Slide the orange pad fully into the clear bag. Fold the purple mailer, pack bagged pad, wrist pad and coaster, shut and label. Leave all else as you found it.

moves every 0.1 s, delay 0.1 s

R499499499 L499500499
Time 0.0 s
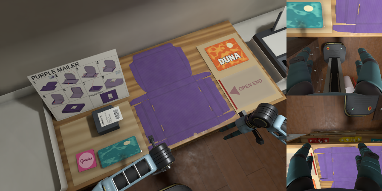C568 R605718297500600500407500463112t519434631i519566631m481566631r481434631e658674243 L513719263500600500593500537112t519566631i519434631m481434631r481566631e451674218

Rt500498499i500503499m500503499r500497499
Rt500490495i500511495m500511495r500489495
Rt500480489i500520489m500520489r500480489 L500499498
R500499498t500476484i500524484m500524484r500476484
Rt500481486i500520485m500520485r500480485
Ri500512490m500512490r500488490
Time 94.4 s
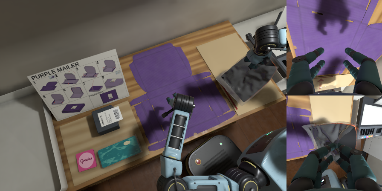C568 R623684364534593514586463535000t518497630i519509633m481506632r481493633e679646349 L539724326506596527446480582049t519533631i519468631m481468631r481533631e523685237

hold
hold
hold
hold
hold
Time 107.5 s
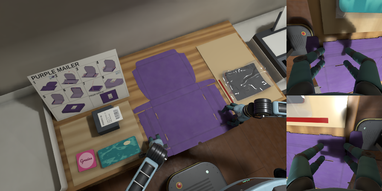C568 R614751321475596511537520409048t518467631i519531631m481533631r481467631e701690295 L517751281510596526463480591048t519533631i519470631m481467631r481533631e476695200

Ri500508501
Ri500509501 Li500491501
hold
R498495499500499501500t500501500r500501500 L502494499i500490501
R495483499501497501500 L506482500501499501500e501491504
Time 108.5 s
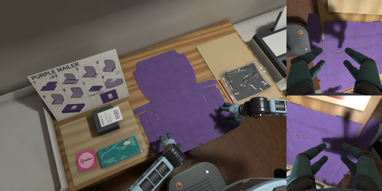C568 R602746321469595508561527425038t518473631i519528631m481526630r481475630e695685300 L531744283500595532463471588053t519533631i519464631m481467631r481533631e477690208

R438500499509457508500i500496501 L571495508510497513500
R438500498510457508500t500504500i500496500r500504500 L571498504513497513500e555473586
R438500498510457508500t500504500i500496500m500496500r500505500 L571503498518498513500e568476582
R437500499510457508500t500504500i500495500m500495500r500505500 L564513493523499512500
R436500499510457508500t500504500i500495500r500505500 L554522490526500511500
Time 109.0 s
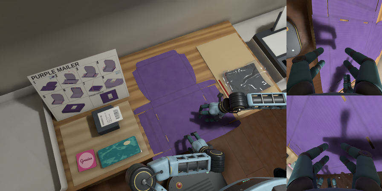C568 R575746321459591497589540479027t518479631i519522631m481521631r481479631e675684310 L560744286479585548468447579050t519533631i519467631m481467631r481533631e495678245

R443504499509462508500t500504500i500495500m500496500r500505500 L537526494524501509500
R456510498507470506500t500504500i500495500m500496500r500504500 L519524502519501506500
R472515498505481505500t500504500i500495500m500496500r500503500 L505518509512501504500
R485518499t500505498i500492497m500492497r500508497e485510502 L498510511
R494516499t500501500i500498500m500498500r500501500 L497504509
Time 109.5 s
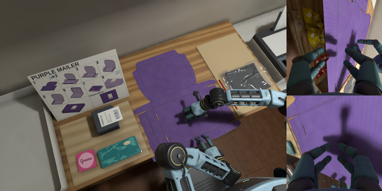C568 R556749321456589486585546524014t518485631i519515631m481515631r481485631e656690315 L571753287471565570475424560050t519533631i519467631m481467631r481533631e523680264

R499510499t500505498i500491497m500491497r500509497 L498501505
Rt500497501i500502501m500503501r500498501
R500501499t500504499i500493498m500494498r500507498
Rt500498502i500504502m500504502r500495502
Ri500504502
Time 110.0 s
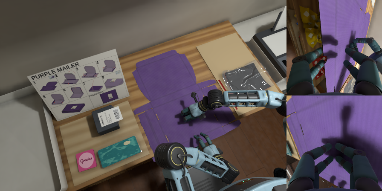C568 R555753321455588486584547526005t518488630i519509629m481510629r481491629e654691316 L571753289471564571476424560050t519533631i519467631m481467631r481533631e522680264

R500500499
R501503499t500499500i500505501m500504502
R501506499m500505502
R501509499i500506502m500506502
R500510499i500507502
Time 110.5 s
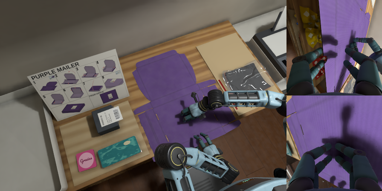C568 R555753321455588486584548526007t518486631i519509629m481509629r481486631e654691316 L571753289471564571476424560050t519533631i519467631m481467631r481533631e522680264

R499510499i500509503m500509503
R499510499i500511504m500511504
R499510499i500513505m500513505
R498510499i500515506m500515506
R498510499i500517506m500517506
Ri500518507m500519507
Ri500520507m500520507
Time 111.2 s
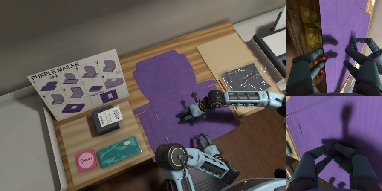C568 R556753321454588486584548526005t518486631i519507628m481507628r481486631e654692316 L571753289471564571476423560050t519533631i519467631m481467631r481533631e522680264

Ri500521507m500522507
Ri500523507m500523507
Ri500524507m500524507
R498512499i500525507m500525507 L498497501
Ri500526507m500527507 L497491504
Ri500527507m500528507 L497485506
Ri500528507m500529507 L497480506e492486492
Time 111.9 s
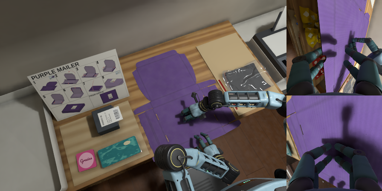C568 R555753321454588486584548526006t518486631i519508629m481508629r481486631e654692316 L571752289471564571476424560051t519533631i519466631m481466631r481533631e521680263

R499513499i500529507m500530507 L496479507
R499512499i500530506m500531507 L495479510i500506499m500505500
Ri500531506m500532506 L493481514t500497500i500506499r500495499
Ri500532506m500532506 L492484518t500490499i500519498m500519498r500485497
Ri500532505m500532505 L491488521t500483496i500532494m500532494r500474493
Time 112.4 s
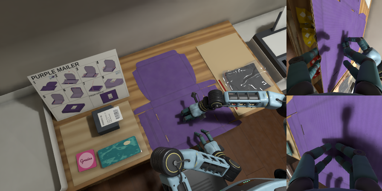C568 R555752321454588486584548526008t518486631i519511630m481510630r481486631e654692316 L569744292471565570476424560059t519532631i519457631m481457631r481531631e518675260

Ri500532505m500533505 L489494524t500481494i500540490m500541489r500471489
R501513500i500532504m500533505 L489500526t500507501i500507500m500507500r500511502
Ri500532504 L489505525t500514504
Ri500532504m500533504 L491508521i500488503m500488503
Ri500532504m500533504 L493511516501500500500i500489503m500489503
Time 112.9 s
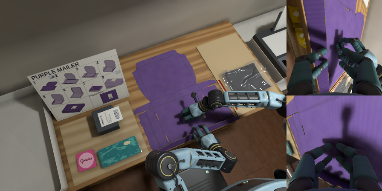C568 R555752321454588487584548526010t518486631i519513631m481512631r481486631e654692316 L566742300471565570476424560037t519528630i519475629m481476629r481524630e513674257

Ri500532504m500533504 L496509511i500490502m500490502r500504501
Ri500533504m500534504 L497507507i500489503m500489503
R502513500 Li500488503m500488503
Li500487503m500487503
Lm500486502
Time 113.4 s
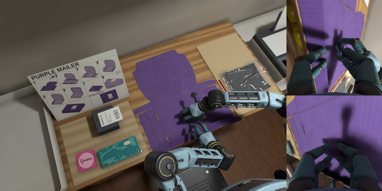C568 R554752320454588487584548526011t518486631i519514631m481513631r481486631e654692316 L565743302471565571475424560042t519531631i519473630m481474630r481531631e512675257

Ri500532503 Li500486502m500485502
Li500485502
Ri500532503 Li500484502m500484502
Rm500534503 Li500483502m500483502
Li500482502m500482501
Lm500482501
Li500481502m500481501
L499506503499500500500t500499500i500482502m500483501r500499500
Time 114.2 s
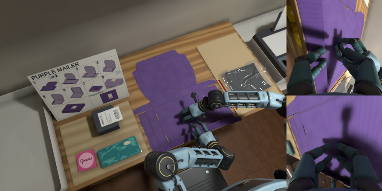C568 R554752320453588487584548526012t518486631i519515631m481514631r481486631e654692316 L565743302471565571475424560043t519531631i519472631m481472631r481531631e512675257

L501502498498500499500m500483501
L503500494495500498500t500498500i500499501m500499501r500497500e499496498
Ri500531503 L505499490492500497500t500494499i500511498m500513499r500491499
L505501489488500495500t500493499i500515497m500520497r500490498
R503513501 L505505489484500493500t500493498i500515496m500517496r500490497
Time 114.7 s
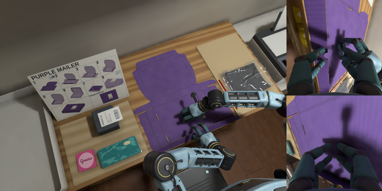C568 R554752320454588487584548526012t518486631i519514631m481514631r481486631e654691316 L566743299473571565473429565040t519527631i519472631m481471632r481526631e512674256

L505508490481500492500t500492498i500515496m500514496r500489497
L505511491478500491500t500501501i500497501m500497501r500503502
Ri500530503m500533503 L505512491477500490500t500502502i500498502m500498502r500503502
L505514491476500490500t500502502i500493503m500494503r500505503
L505512492480501491500m500497501r500502501
